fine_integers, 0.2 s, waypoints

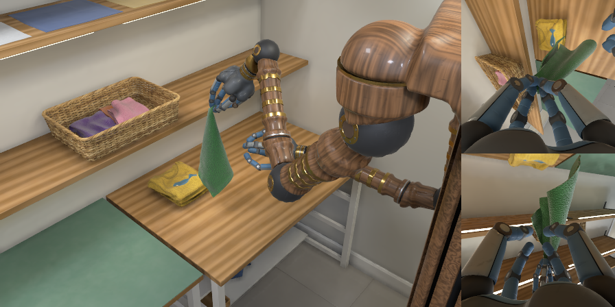R 701 -104 312, 93 36 -10, -19 68 70, 36, tips 0 -28 179, 27 0 178, 0 27 179, -27 0 179. L 789 -31 485, 61 20 -77, -52 -62 -58, 0, tips 0 10 181, 13 2 181, 4 -10 181, -10 2 181. Base. Camera -221 910 1196, 59 -59 -55, -72 -70 -3
70054,-10404,31170,3586,17114,8667,3560,0,-2791,17898,2745,34,17833,13,2729,17876,-2695,-30,17854,78911,-3092,48480,-23772,10225,-7042,22,0,981,18093,1256,177,18078,379,-1001,18142,-1005,161,18072,0,0,0

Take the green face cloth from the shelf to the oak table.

70720,-10880,31069,3307,17227,8929,3585,0,-2756,17922,2781,34,17848,13,2765,17892,-2731,-30,17870,78930,-3121,48470,-23777,10216,-7038,0,0,-2639,15349,-3553,11,14034,-9,3886,13986,3779,-31,13845,-17,1,1
